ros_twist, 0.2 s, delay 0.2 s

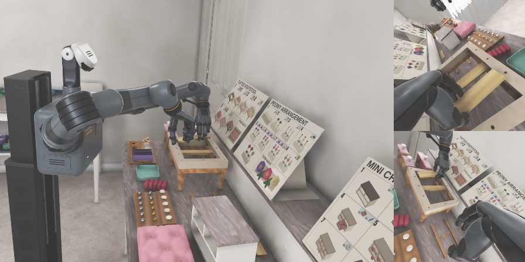R 467 -33 303, -1 0 -100, 71 70 -1, 42, tips 17 17 124, 26 76 125, 6 76 125, -13 40 67. L 536 369 186, -1 13 -99, -27 96 13, 31, tips 17 -22 123, 26 -70 125, 6 -68 124, -14 -43 56. Base. Camera 545 -1284 759, -1 95 -32, 100 4 8

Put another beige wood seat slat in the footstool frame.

right_twist: {linear: {x: 0.000, y: 0.000, z: 0.000}, angular: {x: 0.00, y: 0.00, z: 0.00}}
right_gripper: {position: 0.042}
right_thumb: {thumb_x: 0.000, thumb_y: 0.000, thumb_z: 0.000}
right_index: {index_x: 0.000, index_y: 0.000, index_z: 0.000}
right_middle: {middle_x: 0.000, middle_y: 0.000, middle_z: 0.000}
right_ring: {ring_x: 0.000, ring_y: 0.000, ring_z: 0.000}
left_twist: {linear: {x: 0.001, y: -0.002, z: 0.001}, angular: {x: -0.01, y: -0.03, z: -0.01}}
left_gripper: {position: 0.016}
left_thumb: {thumb_x: 0.000, thumb_y: 0.000, thumb_z: 0.000}
left_index: {index_x: 0.000, index_y: 0.000, index_z: 0.000}
left_middle: {middle_x: 0.000, middle_y: 0.000, middle_z: 0.000}
left_ring: {ring_x: 0.000, ring_y: 0.000, ring_z: 0.000}
cmd_vel: {linear: {x: 0.000, y: 0.000}, angular: {z: 0.00}}
